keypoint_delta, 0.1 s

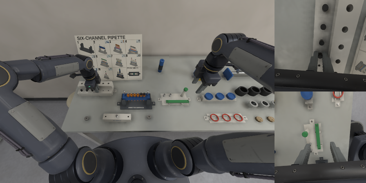R 294 430 327, 0 100 1, 1 1 -100, 50. L -260 578 413, 0 100 0, -1 0 100, 10. Base. Head -6 55. Camera 1407, 0 82 57, 100 0 0

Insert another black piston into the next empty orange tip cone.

R500500500 L500493500500501490500501510 B500500500 E500500
